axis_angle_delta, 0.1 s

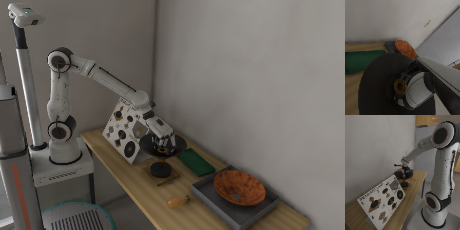R 518 -258 170, 0 0 -100, 57 -82 0, 49, tips 21 31 177, 34 100 178, 10 101 178, -15 61 80, -31 59 73. Camera -58 -1252 905, 48 77 -42, 86 -50 8

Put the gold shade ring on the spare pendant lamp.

position: -0.1 0.1 -0.1; rotation: 0.00 0.05 -1.00 16.2; gripper: 3.4; thumb: 0.3 2.5 -0.6; index: -0.1 -1.2 -0.3; middle: -0.1 -1.3 -0.4; ring: 0.0 0.0 -0.1; little: 0.1 0.0 0.1
